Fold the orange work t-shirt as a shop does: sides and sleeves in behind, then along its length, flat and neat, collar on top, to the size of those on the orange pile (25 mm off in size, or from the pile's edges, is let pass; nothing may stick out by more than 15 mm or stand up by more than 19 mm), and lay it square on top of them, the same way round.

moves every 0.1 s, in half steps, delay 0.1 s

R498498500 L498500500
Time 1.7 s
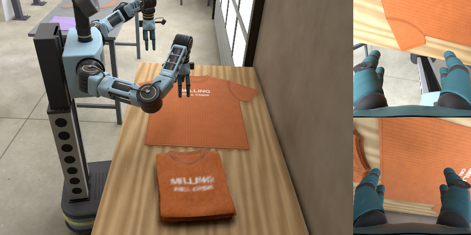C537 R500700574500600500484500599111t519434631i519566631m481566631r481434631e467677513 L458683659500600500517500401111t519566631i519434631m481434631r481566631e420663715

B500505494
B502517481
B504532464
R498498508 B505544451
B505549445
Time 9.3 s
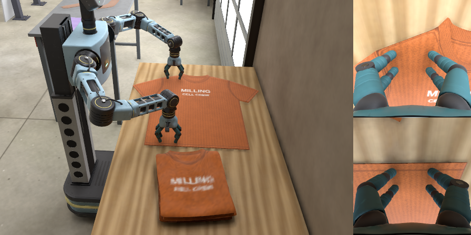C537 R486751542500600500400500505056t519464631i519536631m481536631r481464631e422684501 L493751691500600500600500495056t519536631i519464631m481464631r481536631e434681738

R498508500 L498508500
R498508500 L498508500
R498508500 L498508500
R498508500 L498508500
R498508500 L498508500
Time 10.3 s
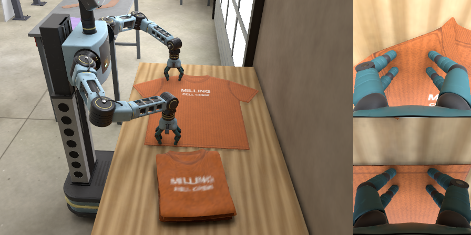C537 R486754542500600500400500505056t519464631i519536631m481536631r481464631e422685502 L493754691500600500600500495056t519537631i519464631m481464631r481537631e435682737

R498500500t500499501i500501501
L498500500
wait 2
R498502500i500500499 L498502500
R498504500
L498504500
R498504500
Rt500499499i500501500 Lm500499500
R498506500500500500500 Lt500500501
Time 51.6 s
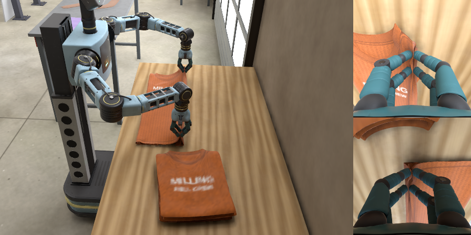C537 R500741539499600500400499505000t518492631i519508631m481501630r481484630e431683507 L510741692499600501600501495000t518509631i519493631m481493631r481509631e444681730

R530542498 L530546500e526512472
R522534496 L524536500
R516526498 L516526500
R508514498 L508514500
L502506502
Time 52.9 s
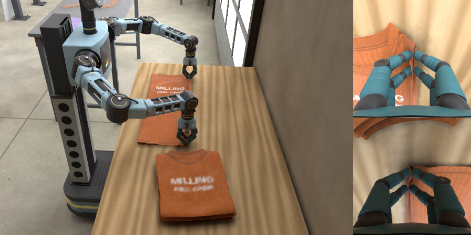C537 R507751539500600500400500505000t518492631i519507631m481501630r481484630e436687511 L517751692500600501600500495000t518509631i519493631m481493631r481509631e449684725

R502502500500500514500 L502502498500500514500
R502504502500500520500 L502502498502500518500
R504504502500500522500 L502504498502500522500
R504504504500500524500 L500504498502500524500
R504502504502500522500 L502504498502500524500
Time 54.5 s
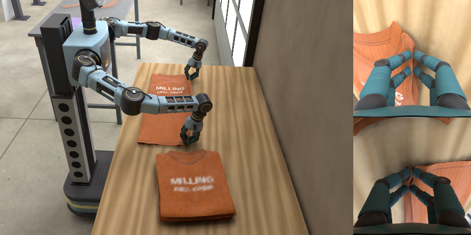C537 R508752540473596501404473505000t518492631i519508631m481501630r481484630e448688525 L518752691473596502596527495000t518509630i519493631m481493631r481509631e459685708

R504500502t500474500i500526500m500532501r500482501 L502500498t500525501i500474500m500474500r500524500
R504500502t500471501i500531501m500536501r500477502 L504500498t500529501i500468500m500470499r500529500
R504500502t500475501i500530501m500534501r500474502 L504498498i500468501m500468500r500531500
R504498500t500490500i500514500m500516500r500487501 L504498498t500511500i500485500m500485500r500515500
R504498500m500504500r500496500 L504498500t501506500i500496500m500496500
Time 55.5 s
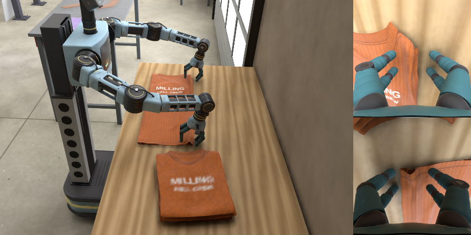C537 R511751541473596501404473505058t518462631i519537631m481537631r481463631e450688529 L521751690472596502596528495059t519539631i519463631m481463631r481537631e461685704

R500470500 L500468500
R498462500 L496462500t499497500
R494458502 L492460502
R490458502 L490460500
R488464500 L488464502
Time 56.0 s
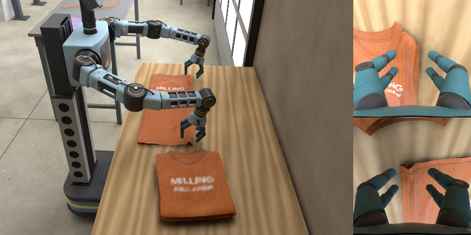C537 R511745541473596501404473505057t518463631i519537631m481537631r481463631e451685528 L521745690473596502596527495057t518537631i519463631m481463631r481537631e461682705

R488476500 L488474500
R492488500
hold
hold
hold
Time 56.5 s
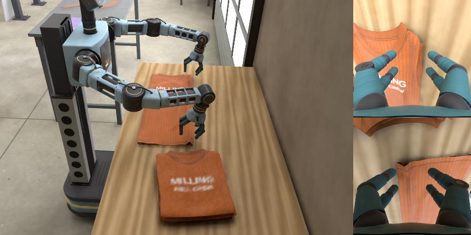C537 R510741541473596501404473505057t518463631i519537631m481537631r481463631e449684526 L520741690473596502596527496057t518536631i519463631m481463631r481537631e460681708

hold
R492496506500504500500t500497500i500503500m500503500r500497500 L496498494500504500500t500503500i500497500m500497500r500503500
R488494512498508500500 L496496488498508500500
R480494520498512498500 L496494480498512498500
R476492526498516498500 L494492472496516498500
R468490534498520498500 L494490466496520496500
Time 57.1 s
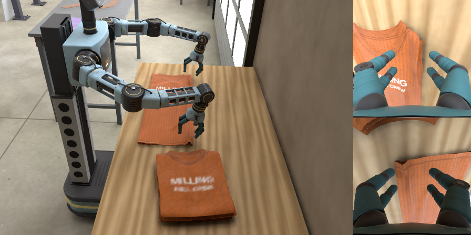C537 R509740542473596501404473508062t518461631i519539631m481539631r481461631e449684524 L520740689473596502596527492061t518539631i519461631m481461631r481539631e460680707

R463488542496526498500 L495488458496526496500
R457488549496530496500 L495488450496530496500
R455488555496534496500 L493488444494534496500
R451490559496536496500 L491490438494536496500
R449490561496538496500 L491490438494538494500
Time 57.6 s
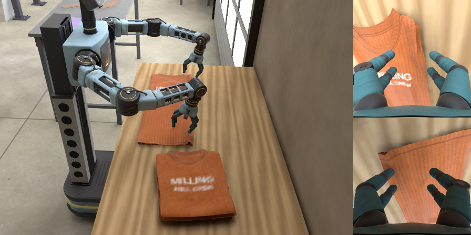C537 R502738551477597503406477526063t518460631i519539631m481539631r481461631e444685519 L519738680476597505593525473062t518539631i519461631m481460631r481540631e461680706

R449492565496540496500 L493492436494538494500
R451492565496540496500 L493492436494538494500
R451494565496540496500 L493494436492538496500
R453494565496538496500 L493494438492538496500
R453496567496538496500 L491496438492538494500
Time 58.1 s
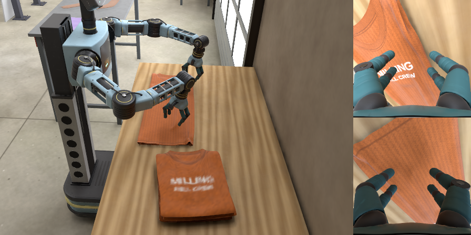C537 R492737564482598505417482552063t518460631i519539631m481539631r481461631e441686515 L518737666481598507583520448062t518539631i519461631m481460631r481540631e463679702

R453496569496538498500 L491496436494538494500
R455498569496538496500 L493498436494538494500
R457498567496538496500 L493498436494538494500
R457502567496538496500 L493500438494538494500
R457502567494540496500 L491502438494538494500
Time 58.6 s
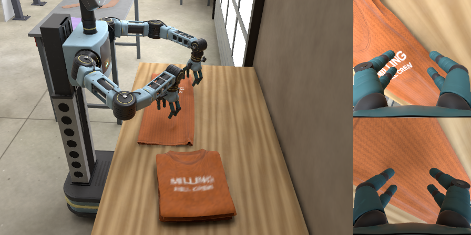C537 R483736578487599506434487574063t518460631i519539631m481539631r481461631e441688516 L517737653486599507566514426062t518539631i519461631m481460631r481540631e464679697

R459504570494540496500e522508528 L491506438492538496500
R459506570496538496500e522506528 L491508438492538496500
R461508572496538496500 L493508438492538494500
R459510572496538496500 L493510438494540494500
R461512572494538496500 L493512438494538494500
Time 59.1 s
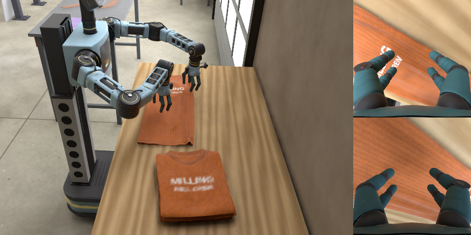C537 R475738592492600505457492590063t518460631i519539631m481540631r481461631e445689522 L516738640491599505544509410062t518539631i519461631m481460631r481540631e465680690

R461514572494538494500 L491514438494538494500
R463516570496538494500 L491514438492538494500
R463516570496538494500 L491514442494538494500
R467516566496534496500e517528556 L493514446494534494500
R471514560496530496500e499572566 L493514450494530496500
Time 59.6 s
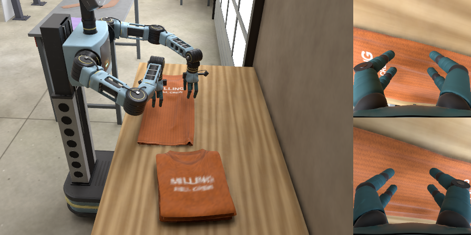C537 R468741607496600502483497598063t518460631i519539631m481540631r481461631e451693532 L515741627496600503517504402062t518539631i519461631m481460631r481540631e466681683

R475512552498526496500e473612574 L493514458494526496500
R479512544498522496500e455628575 L494512466496522496500
R484510532498518496500e453606567 L494508472496518496500
R486508524498514498500e461574554 L496506480498514498500
R492506514498510498500e476542534 L496504488
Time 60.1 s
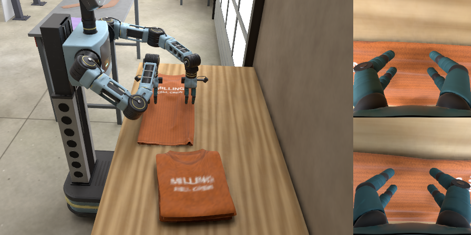C537 R463743618499600501501499600063t518460631i519539631m481540631r481461631e447712547 L514744618499600500498500400062t518539631i519461631m481460631r481540631e466683677

hold
hold
hold
hold
hold
R498498502 L498498504 B500500499
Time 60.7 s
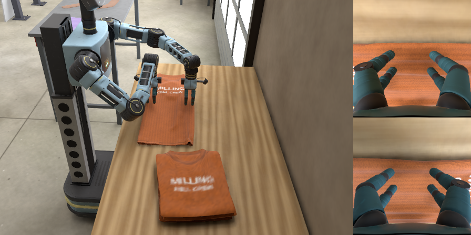C537 R463744619500600500505500600063t518460631i519539631m481540631r481461631e444717551 L514744616500600500495500400062t518539631i519461631m481460631r481540631e466683675

R496498504500498500500 L498498506 B500500497
L498498510500498500500 B500501495
R496500506500496500500 L496498512500496500500 B501501494
R498500510500496500500 L496498516 B501501493
R498500512500496500500 L496500518500496500500 B501501491
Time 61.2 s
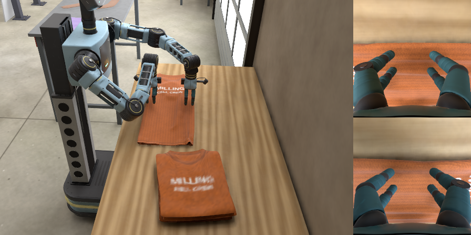C537 R462744619500600500505500600063t518460631i519539631m481540631r481461631e443717551 L514744616500600500495500400062t518539631i519461631m481460631r481540631e466683676

R498500512500496500500 L498500522500496500500 B501501489
R496498514500494500500 L496498524500494500500 B501501488
R496498514500494500500 L496498528500492500500 B501501487
R496498518500492500500 L496498530500492500500 B501501486
R496500518500492500500 L496500534500492500500 B501502484
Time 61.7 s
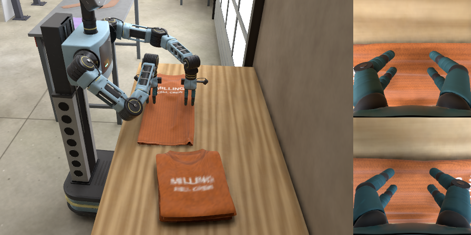C537 R463744619499600500506500600063t518460631i519539631m481540631r481461631e442717551 L514744616500600500494500400062t518539631i519461631m481460631r481540631e469683678

R496500520500492498500 L496500534500492500500 B501502483
R494500522500492498500 L496498538500492500500 B501502482
R494498524500490500500 L496498540500490500500 B502502481
R494498524500490500500 L495498542500490500500 B502502480
R496498524500490500500 L495500544500490500500 B502502479
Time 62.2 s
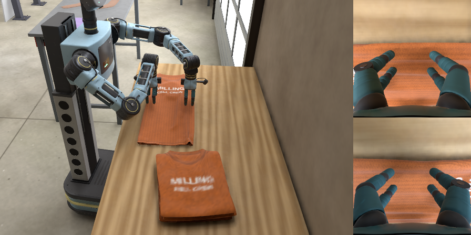C537 R463744619499600499506501600063t518460631i519539631m481540631r481461631e439716552 L514744615500600500494500400062t518539631i519461631m481460631r481540631e475683681

R494500526502488500500 L495500546500490500500 B502502478
R494500526502488500500 L495498548500488500500 B502503477
R494500528500488500500 L495498550500488500500 B502503477
R494498530500488500500 L495498550500488502500 B502503476
R494498530500488500500 L495498552502488502500 B502502476
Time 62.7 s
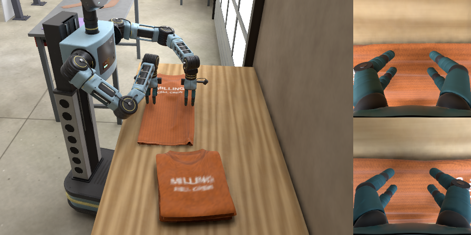C537 R463744618499600500506500600063t518460631i519539631m481540631r481461631e436715552 L514744615501600499494499400062t518539631i519461631m481460631r481540631e479683684

R494498528500488500500 L493498550502488502500 B502502475
R494500528500488498500 L493498552502488500500 B502503475
R494498530500488498500 L493498552500488500500 B502503475
R494500532500488500500 L495500554500488500500 B502503475
R494498530502486500500 L493500554500488500500 B502503475
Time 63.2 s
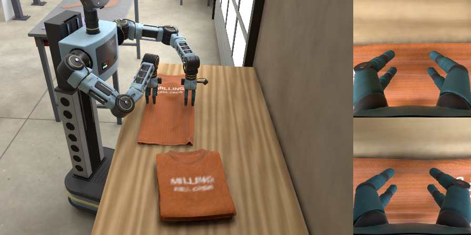C537 R463744618500600499507501600063t518460631i519539631m481540631r481461631e433714553 L514744615500600499493499400062t518539631i519461631m481460631r481540631e485683686

R494500528502486500500 L493500552500488500500 B502503475
R494498528502488500500 L493498552500486500500 B502502475
R494498530500488500500 L493498550502486502500 B502502475
R494498530500488500500 L493498550502488502500 B502502476
R494500528500488498500 L495498550502488500500 B502503476
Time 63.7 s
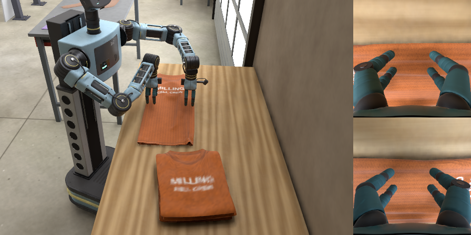C537 R463744618499600500507500600063t518460631i519539631m481540631r481461631e429713554 L514744614500600499494499400062t518539631i519461631m481460631r481540631e490683687

R494500528500488498500 L495498550500488500500 B502503477
R494498528500488500500 L495498548500488500500 B502503477
R494498526500490500500 L495498546500490500500 B502502478
R492498524502490500500 L495498544502490500500 B501502479
R492500522502490500500 L495498542502490500500 B501502480
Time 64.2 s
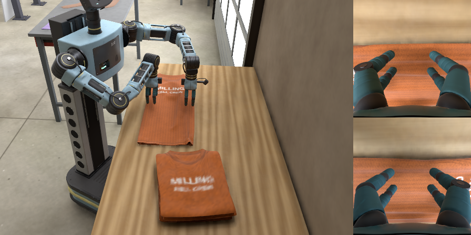C537 R463744618499600499507501600063t518460631i519539631m481540631r481461631e426712556 L514744615500600499493499400062t518539631i519461631m481460631r481540631e495682689

R494498524500490500500 L494498540502490500500 B502502481
R496498524500490500500 L496500540500490500500 B502502482
R496500520500490500500 L496500536500492502500 B501502483
R494500520500492498500 L496500534500492502500 B501502484
R494498518500492498500 L494498532500492500500 B501502485
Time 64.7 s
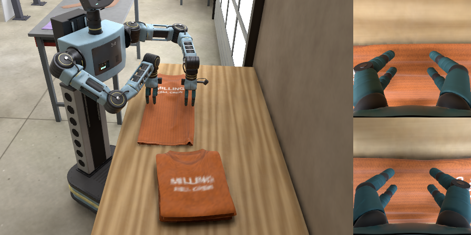C537 R463744618499600500506500600063t518460631i519539631m481540631r481461631e424711557 L514744615500600499493499400062t518539631i519461631m481460631r481540631e498681689

R496498516 L496498528502492500500 B501501486
R496498514500494500500 L496498526502494500500 B501501488
R496500512500494500500 L498498522502494500500 B501501490
R496500510 L496498520500496500500 B501501491
R496500510500496500500 L498498518500496500500 B501501492
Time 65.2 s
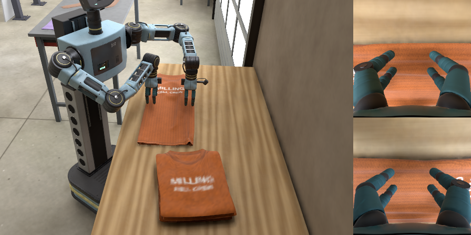C537 R463744618500600500506500600063t518460631i519539631m481540631r481461631e422710557 L514744615500600500494500400062t518539631i519461631m481460631r481540631e500681689

R496498508 L498498514 B501501493
R496498506502496500500 L498500510500498500500 B500500495
R498498504 L496500508 B500500497
hold
hold
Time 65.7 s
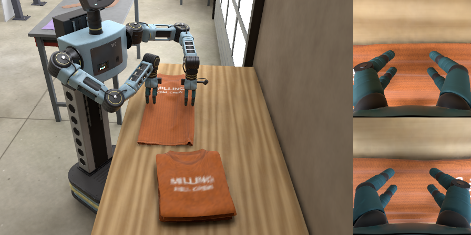C537 R463744618499600500506500600063t518460631i519539631m481540631r481461631e421710558 L514744615500600500494500400062t518539631i519461631m481460631r481540631e500680690

hold
L498498500
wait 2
R496502500 L498502502
R496506502e504492494 L498504504
R494510504e506488492 L498510508
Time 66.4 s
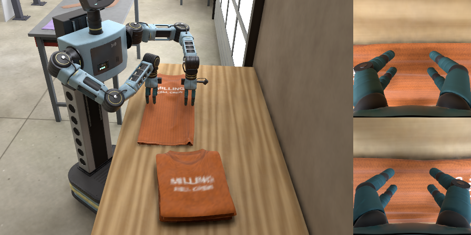C537 R463744618499600500506500600063t518460631i519539631m481540631r481461631e421710558 L514744615500600500494500400062t518539631i519461631m481460631r481540631e500680690

R492514504e506488490 L496512508500498500500
R492516504500498500500 L496516508
R494518502 L496518506
R496518502 L498518504
R496520500 L498518502
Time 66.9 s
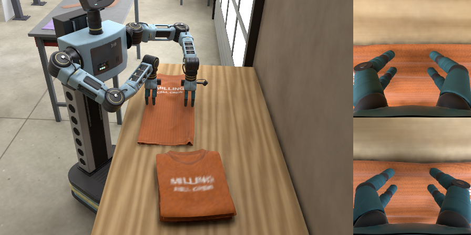C537 R462747619499600500505500600063t518460631i519539631m481540631r481461631e422709556 L514747617500600500494500400062t518539631i519461631m481460631r481540631e500681691

R496520500500500498500 L498518500500498498500
R498520500 L498518500
R498516500500498498500 L496514500
R498512500 L498510500
L498506500
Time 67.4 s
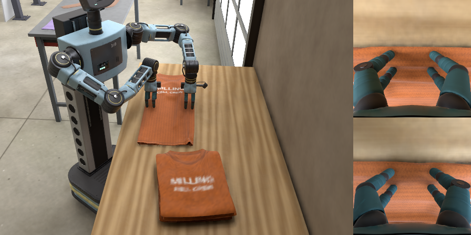C537 R462752619500600500504500600063t518460631i519539631m481540631r481461631e421710556 L514752617500600500495500400062t518539631i519461631m481460631r481540631e500683691

hold
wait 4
R496500498
L496498498
hold
hold
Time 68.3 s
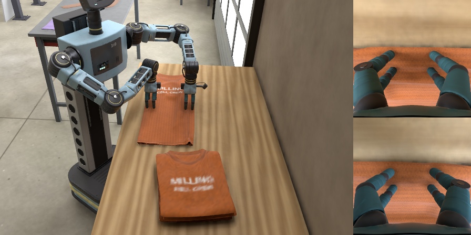C537 R462753619500600500504500600063t518460631i519539631m481540631r481461631e421710556 L514752617500600500495500400062t518539631i519461631m481460631r481540631e500683691

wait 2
R498500500 L498500500
R498504500 L498502500
R498506500 L498504500
R496506500 L496506500
R496506498 L496506500
R496508498 L496506500
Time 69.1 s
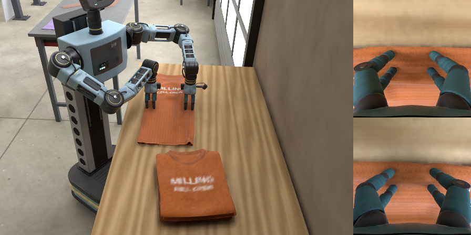C537 R462753619500600500504500600063t518460631i519539631m481540631r481460631e421710556 L514753617500600500495500400062t518539631i519461631m481460631r481540631e500683691

L498506500
hold
Lt501501500
R498504500
hold
Lr500500501
Li500500501
hold
Lt500501500
hold
Rt501500500
Ri500500501 Lm500501501
Rt500505500i500495500m500495500r500505500 Lt500495500i500504500m500505500r500495500
hold
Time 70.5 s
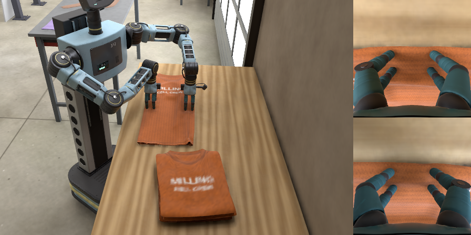C537 R462754619500600500504500600063t519460631i519540631m481540631r481460631e421711556 L514754617501600500495500400063t519540631i519460631m481460631r481539631e500683690

Lt500495500i500505500
R498506498t500505500i500495500m500495500r500505500 Lt500495500m500505500r500495500
Rt500505500i500495500m500495500r500505500 L498502500t500495500i500505500m500505500r500495500
R498504498t500505500i500495500m500495500r500505500 Lt500495500i500505500m500505500r500495500
Rt500505500i500495500m500495500r500505500 L498504500t500495500i500505500m500505500r500495500
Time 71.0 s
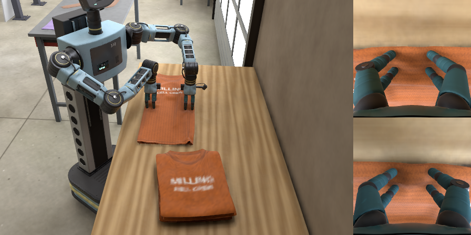C537 R462754619500600500504500600054t519466631i519536631m481536631r481465631e421711556 L514754617500600500495500400054t519533631i519463631m481464631r481535631e500683690

Rt500505500i500495500m500495500r500505500 Lt500495500i500505500m500505500r500495500
Rt500505500i500495500m500495500r500505500 Lt500495500i500505500m500505500r500495500
Rt500505500i500500501m500499500r500500501 Lt500495500i500505500m500500501r500495500
R498506498t500505500i500501500m500501500r500499500 Lt500495500i500505500m500499500r500494500
Rt500505500 Lt500495500i500505500r500494500
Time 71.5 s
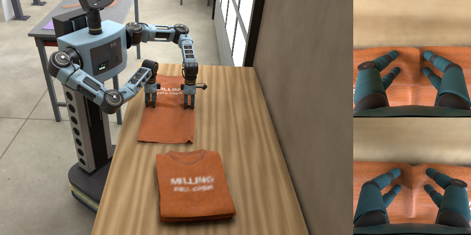C537 R462754619500600500504500600044t519472631i519533631m481532631r481469631e421711556 L514754617500600500495500400043t519527631i519468631m481468631r481530631e500683690

Rt500505500 Lt500495500i500505500r500494500
R498504500t500506500 Lt500495500i500505500r500494500
Rt500506500 Lt500495500i500506500r500494500
Rt500506499 Lt500495500r500494500
Rt500506499 Lt500495500i500506500r500494500
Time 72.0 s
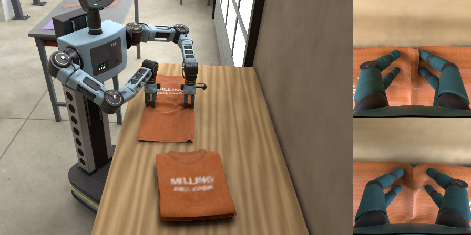C537 R462754619500600500504500600039t519478631i519534631m481534631r481469631e421711556 L514753617500600500495500400034t519521631i519471631m481467631r481523631e500683690

Rt500506499 Lt500495500i500506500r500494500
R498506500t500505500 Lt500495500r500494500
Rt500504500 L498504502t500494500i500506500r500494500
R498504500t500504500 Lt500494499i500506499r500494499
Rt500505500 Lt500494499i500507499r500494499
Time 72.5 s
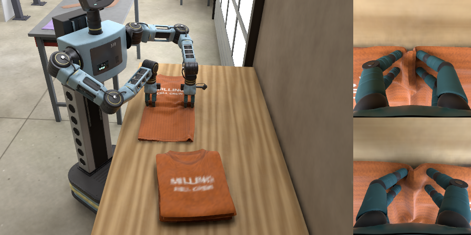C537 R462754619500600500504500600033t519484631i519534631m481533631r481469631e421711556 L514753617501600500495500400023t519514631i519475632m481467631r481515631e500683691

Rt500505500 L498504500t500495500r500494500
Rt500505500 Lt500496500i500506500
Rt500506499 Lt500496500r500495500
Rt500506499 Lt500495500i500506500r500495500
Rt500506499 Lt500495500i500507499r500494500
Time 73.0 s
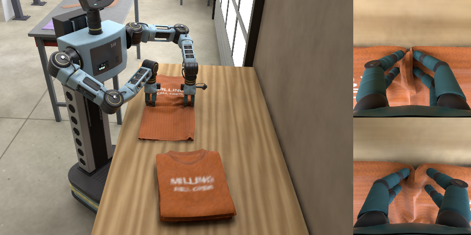C537 R462754619500600500504500600027t518490631i519534631m481533631r481470631e421711556 L514753617500600500495500400012t519507631i519478632m481467631r481508631e500683691

Rt500506499 Lt500495500r500495500
Rt500505500 Lt500495500i500507499r500494500
Rt500505500 Lt500493497i500512496m500511499r500490495
Rt500505500 Lt500482489i500531486m500531491r500474483
Rt500507497i500489499m500489499r500510499 Lt500472479i500545471m500546478r500463467
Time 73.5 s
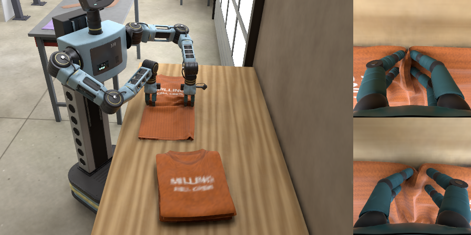C537 R462754619500600500504500600022t518495632i519534631m481533631r481470631e421711556 L514753617501600500495500400006t519502632i519480632m481468631r481502631e500683691

Rt500518489i500470492m500469491r500530491 Lt500471478i500547467m500543476r500464466
Rt500527480i500454479m500454478r500544478 Li500546467
R498504498t500526480i500456476m500456475r500541475
Rt500523483i500460477m500469481r500528482
Rm500470482
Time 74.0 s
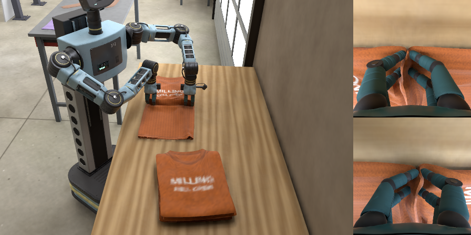C537 R462754619500600500504500600000t518504627i519521629m481512626r481491625e420711556 L514753617501600500495500400002t519501630i519482631m481477630r481498629e500683690

hold
Rm500470481
Rt500524482i500460476m500469480r500528481
hold
hold
L498502500
hold
L498500500
hold
hold
L498502500
R498500498
hold
R498502498 L498500500
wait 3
R498500500 L498500500
R498492500e500488502 L498490500e500490500
R498478498e500474502 L498476500e500476498
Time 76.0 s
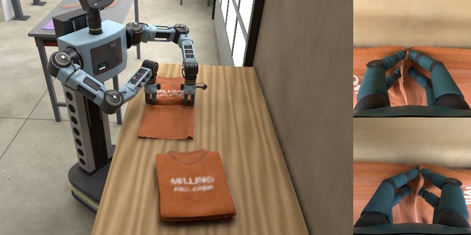C537 R462754619500600500504500600000t518504628i519521629m481513627r481492626e420711556 L514753617500600500495500400002t519501630i519482631m481477630r481498629e500683691

R498460498e500458502 L498460500e500458498
R498444500e502446502 L496444500500500500500e500448500
R496430500e504440502 L496430500e500442500
R496432500e504440502 L496432500e500442500
R498438500e502442502 L498438500e500444500
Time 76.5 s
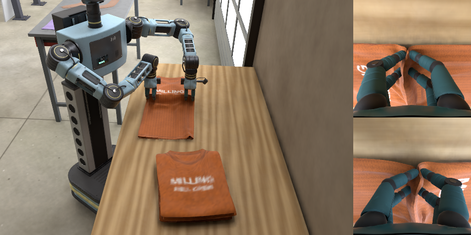C537 R462744619500600500504500600000t518504628i519521629m481513627r481492626e421703556 L514743617500600500496500400002t519500630i519482631m481477630r481498629e500675691

R498442500e502442502 L498442500e500444498
R498444500e502442502 L498442500e500444498
R498444500e500444500 L498444500e500444498
R496446500e500446502 L498444500e500446498
R496446500e500446502 L498444500e500446498
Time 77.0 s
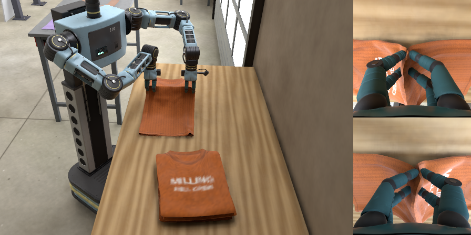C537 R462731619500600500504500600000t518504628i519521629m481513627r481492626e421688556 L514730617500600500496500400002t519500630i519482631m481478630r481498629e500661691

R496446498e500444500 L498444500e500446498
R498444498e502442500 L496442500e500444498
R498444498e502444502 L496446500e500444498
R498450500e500446502 L496450500e500448498
R498462500e498454502 L498462500e500454496
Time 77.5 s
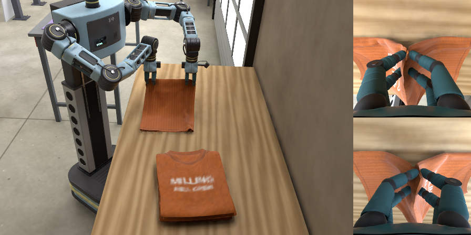C537 R462721619500600500504500600000t518504628i519521629m481513627r481492626e421679556 L514720617500600500496500400002t519500630i519482631m481478630r481498629e500652691

R496476500e498468502 L498476500
hold
hold
R498498500
R498498500
hold
